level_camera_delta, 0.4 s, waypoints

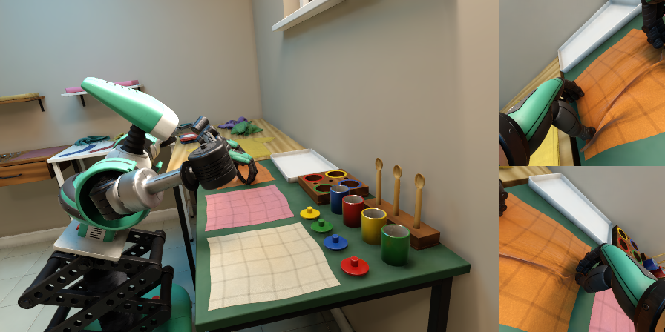R -58 395 1032, 5 100 1, 98 -5 17, 4, tips 15 40 123, 21 58 125, 4 59 125, -12 54 122, -28 56 109. L -112 392 1224, 6 100 1, -99 6 -16, 69, tips 15 0 124, 21 -85 126, 4 -84 125, -12 -85 122, -27 -87 109. Base. Camera 1189, -4 31 95, 99 11 0

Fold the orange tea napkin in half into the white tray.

R500502500500500500503t500498501i500499500m500500500r500501500l500500500 L499503499500500500483t501493500i500500500m500500500r500500500l500500500
